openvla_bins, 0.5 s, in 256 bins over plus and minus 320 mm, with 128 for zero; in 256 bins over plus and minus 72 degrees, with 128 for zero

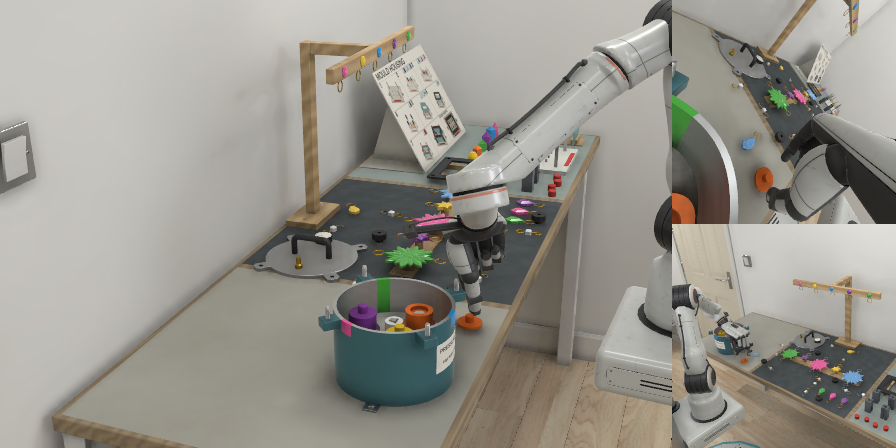R 240 124 1610, 19 89 42, -4 -42 91, 31, tips 22 30 177, 21 103 178, 9 61 105, -14 58 94, -31 56 85. Base. Camera 790, -3 -93 -37

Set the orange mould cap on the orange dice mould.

128 134 130 127 128 128 52 128 130 128 128 126 128 128 128 128 128 128 128 128 128 128 128 128 128
